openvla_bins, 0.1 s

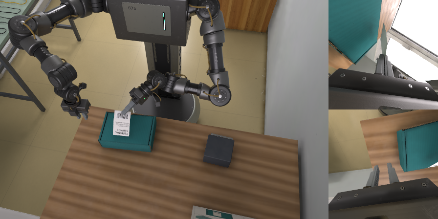R -378 32 1280, 4 52 85, 99 9 -10, 24. L -180 12 1261, -69 72 -1, -10 -11 -99, 0. Base. Camera 1239, -5 -52 -85

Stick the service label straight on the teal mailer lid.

128 128 128 128 128 128 56 127 131 135 128 128 128 0 128 128 128
